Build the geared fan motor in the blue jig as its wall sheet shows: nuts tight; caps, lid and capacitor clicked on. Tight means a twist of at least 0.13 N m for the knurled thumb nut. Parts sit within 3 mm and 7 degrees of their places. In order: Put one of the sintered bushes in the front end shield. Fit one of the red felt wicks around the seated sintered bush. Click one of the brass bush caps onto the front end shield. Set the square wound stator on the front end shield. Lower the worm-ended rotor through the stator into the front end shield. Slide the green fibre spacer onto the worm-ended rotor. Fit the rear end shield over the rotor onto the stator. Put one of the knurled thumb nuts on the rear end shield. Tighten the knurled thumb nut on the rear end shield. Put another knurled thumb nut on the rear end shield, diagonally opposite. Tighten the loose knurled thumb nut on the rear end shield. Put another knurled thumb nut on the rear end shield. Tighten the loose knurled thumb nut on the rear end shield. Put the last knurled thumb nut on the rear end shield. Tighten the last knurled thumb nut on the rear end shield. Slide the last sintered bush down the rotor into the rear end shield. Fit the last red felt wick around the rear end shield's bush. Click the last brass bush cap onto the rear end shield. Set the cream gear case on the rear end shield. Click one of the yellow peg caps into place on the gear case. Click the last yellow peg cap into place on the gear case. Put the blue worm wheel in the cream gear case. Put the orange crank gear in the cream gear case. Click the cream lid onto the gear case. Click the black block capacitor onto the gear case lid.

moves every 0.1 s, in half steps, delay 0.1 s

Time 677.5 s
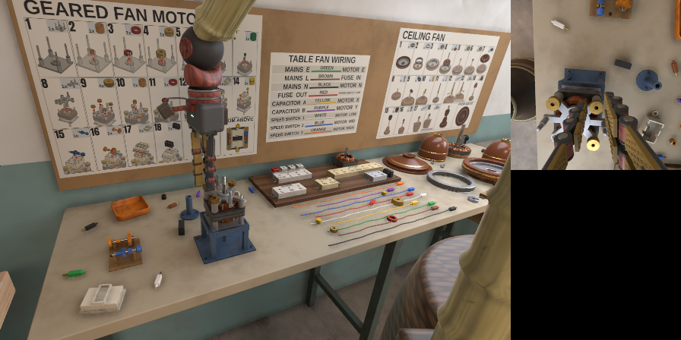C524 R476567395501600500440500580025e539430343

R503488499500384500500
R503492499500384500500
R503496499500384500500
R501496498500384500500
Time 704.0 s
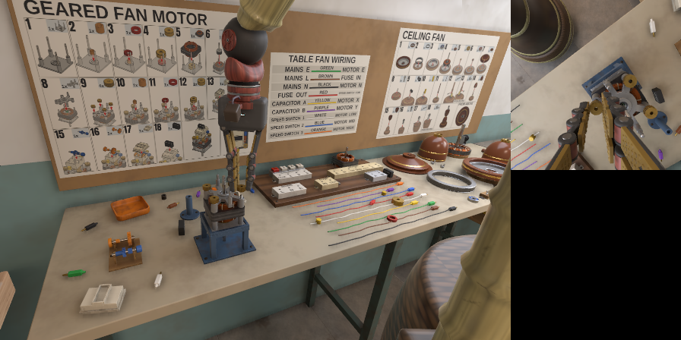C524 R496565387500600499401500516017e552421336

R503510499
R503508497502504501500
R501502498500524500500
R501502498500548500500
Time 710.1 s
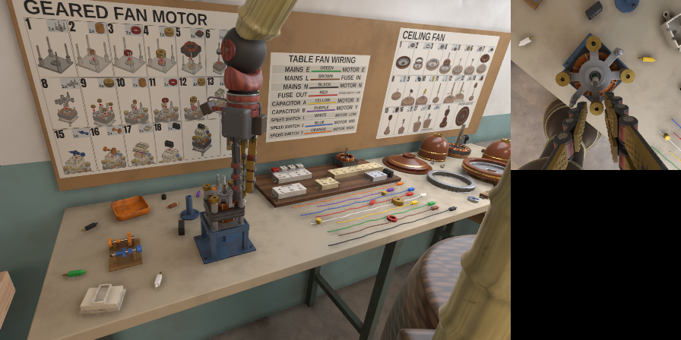C524 R496568387500600500530500595025e551423337

R505488497500402500500
R503490497500400500500
R503494499499400502500
R503500499499400502500
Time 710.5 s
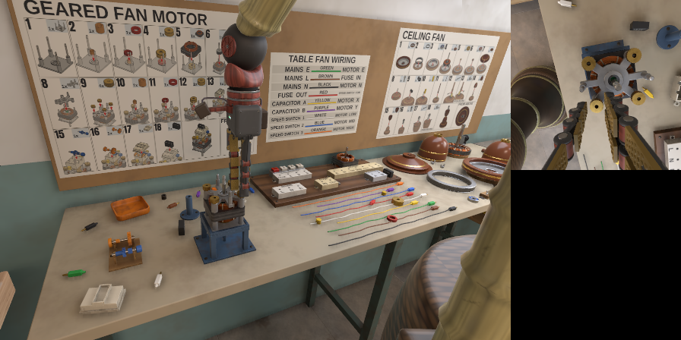C524 R496566387501600500463500593025e551422336

R503504499500400500500
R501504498500402500487
R501504498500414500500
R501500498502438501500
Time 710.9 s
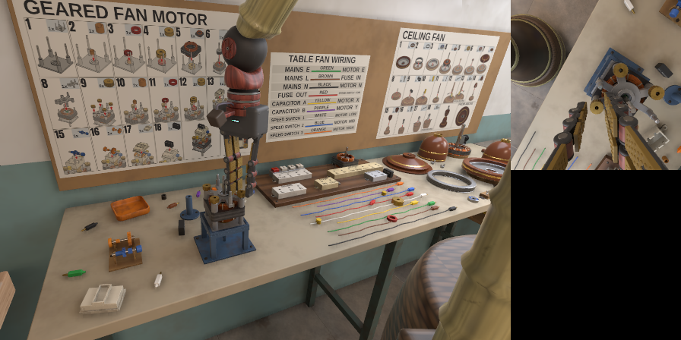C524 R496567387501600500411501545025e551423337

R503498499502486501500
R503496497500536500500
R503498497500572500500
R501498498500592500500
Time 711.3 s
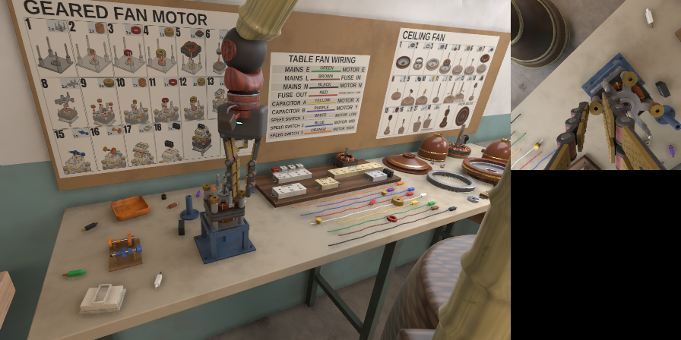C524 R496568387501600500405501532019e551423337

R501498498500600500500
R501498498500600500500
R501498498500600500490
R501498498502600501500
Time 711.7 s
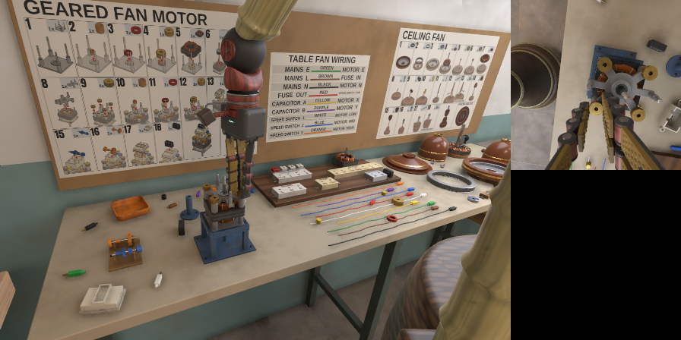C524 R496568387501600500447501585018e550423337

R501498498502602501500
R501498498500598500510
R501498498500584500507
R501498496502566501500
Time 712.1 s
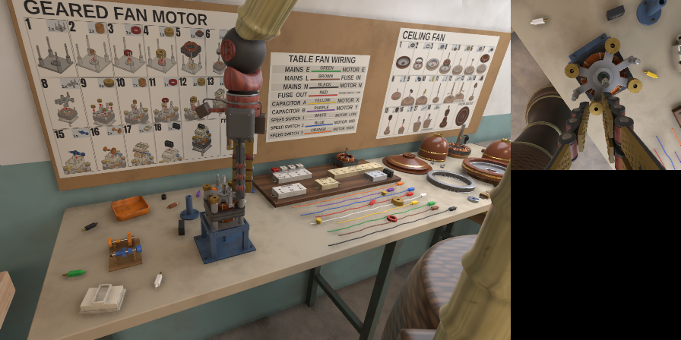C524 R496568387501600500516500599018e550423337

R501498496502538501500
hold
hold
hold
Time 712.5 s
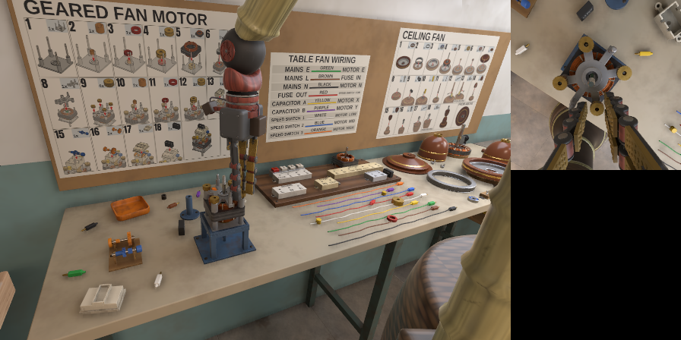C524 R496568387501600500546500589025e550423337

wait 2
R503496499
R503496499500496500500
R503494499500476500500
R503494499499452502500
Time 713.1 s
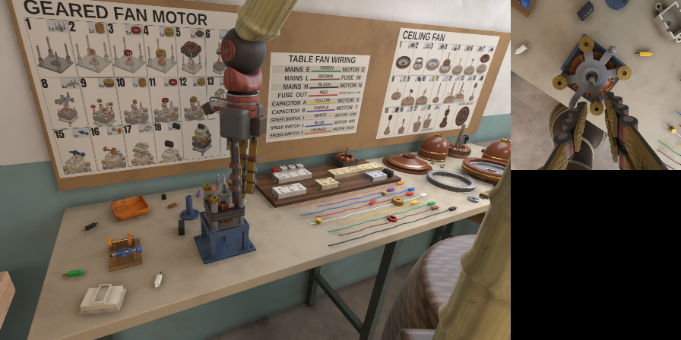C524 R496568387501600500545500589025e550423337

R504492499499426502500
R505490497500410500500
R503488497500402500500
R503490497500400500500
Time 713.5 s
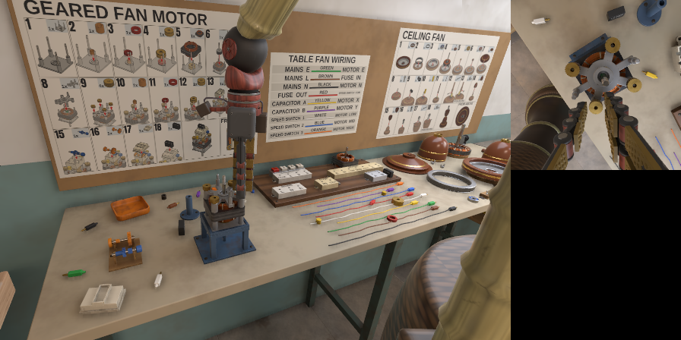C524 R496567387500600500498500600025e551423337

R503494499500398500500
R503500499500398500500
R501504498500400500500
R501504498500402500487
